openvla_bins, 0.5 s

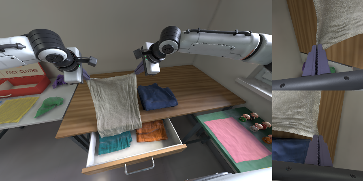R 6 -107 517, -38 18 91, -15 -98 13, 2. L -259 -68 480, -16 16 97, 15 98 -13, 2. Base. Head -12 42. Camera 1369, 0 -74 -67

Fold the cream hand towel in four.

118 119 189 137 127 130 1 118 119 189 133 128 128 4 128 128 128 128 128
